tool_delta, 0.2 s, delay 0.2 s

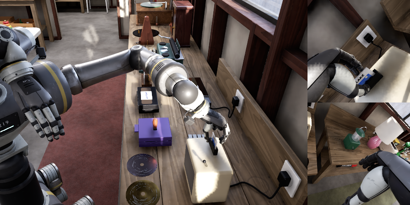R -244 360 461, 0 100 0, 75 0 -66, 81, tips 13 -10 103, 18 89 104, 3 90 105, -11 90 102, -24 88 86. L 204 548 621, 7 100 2, -100 7 7, 28, tips 12 -19 105, 19 -59 106, 5 -59 106, -9 -34 55, -18 -33 49. Camera 1601, 0 55 84, 100 -1 0

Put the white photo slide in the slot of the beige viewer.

R500500500 L500509441500500500501t500500500i500500500m500500500r500500501l500500500
